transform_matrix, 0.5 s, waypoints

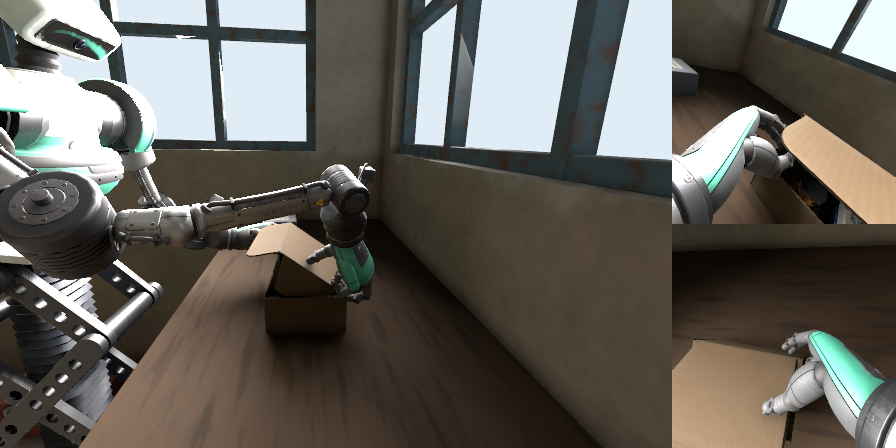R 584 -117 102, -48 60 -64, 76 -8 -64, 88, tips 16 -5 124, 23 98 125, 7 98 125, -10 41 66, -21 39 60. L 489 77 93, 85 -33 -41, -44 -88 -21, 17, tips 15 -33 123, 23 -67 125, 6 -62 124, -10 -41 60, -22 -40 54. Base. Camera 554 -697 360, 6 97 -25, 100 -5 2
right matrix: 0.434 0.761 -0.483 0.584 0.798 -0.076 0.597 -0.117 0.418 -0.645 -0.640 0.102; gripper: 0.088; thumb: 0.016 -0.005 0.124; index: 0.023 0.098 0.125; middle: 0.007 0.098 0.125; ring: -0.010 0.041 0.066; little: -0.021 0.039 0.060
left matrix: 0.288 -0.437 0.852 0.489 -0.353 -0.875 -0.330 0.077 0.890 -0.206 -0.406 0.093; gripper: 0.017; thumb: 0.015 -0.033 0.123; index: 0.023 -0.067 0.125; middle: 0.006 -0.062 0.124; ring: -0.010 -0.041 0.060; little: -0.022 -0.040 0.054
base: 0.000 0.000 0.000

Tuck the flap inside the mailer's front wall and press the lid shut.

right matrix: 0.441 0.763 -0.471 0.585 0.792 -0.084 0.605 -0.117 0.422 -0.640 -0.642 0.101; gripper: 0.085; thumb: 0.012 -0.001 0.124; ring: -0.010 0.040 0.066
left matrix: 0.288 -0.437 0.852 0.454 -0.353 -0.875 -0.330 0.079 0.890 -0.206 -0.406 0.096; gripper: 0.019; thumb: 0.015 -0.029 0.124; index: 0.024 -0.065 0.125; middle: 0.006 -0.063 0.125; ring: -0.010 -0.040 0.065; little: -0.021 -0.040 0.057
